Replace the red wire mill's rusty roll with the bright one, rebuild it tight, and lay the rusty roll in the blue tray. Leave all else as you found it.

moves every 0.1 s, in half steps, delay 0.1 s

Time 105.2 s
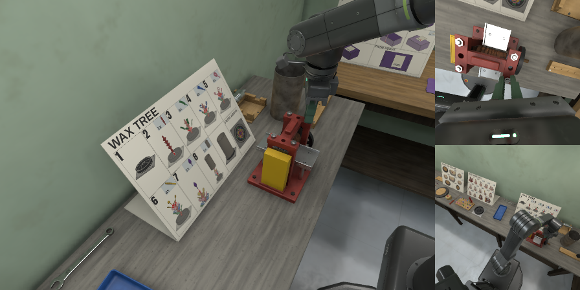C544 R555610386500600500520500598012e582494318

R500498498500396500500
R500498498500384500500
R500498498500382500500
R500498498500382500500
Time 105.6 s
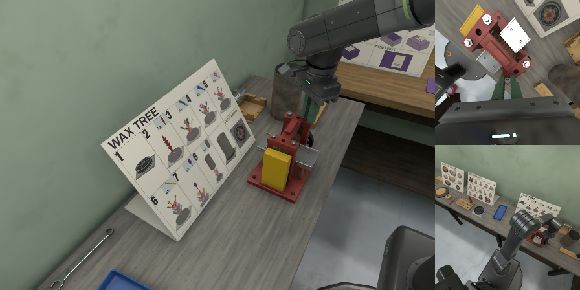C544 R555610386500600500447500585012e582494318

R500498498500382500500
R500498498500382500500
R500498498500384500500
R502498496500384500500
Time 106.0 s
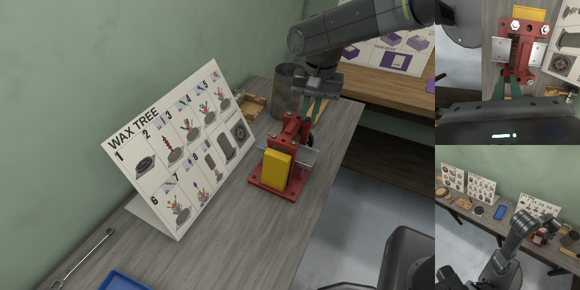C544 R555610386500600500401500513012e582494319

R502498496500382500500
R502498496500382500500
R502498496500382500500
R502498498500382500500
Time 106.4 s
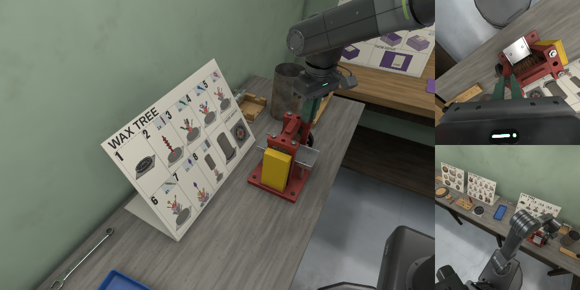C544 R555610386500600500426500433012e582494318

R502498498500382500500
R502498498500382500500
R502498498500382500500
R502498498500384500500
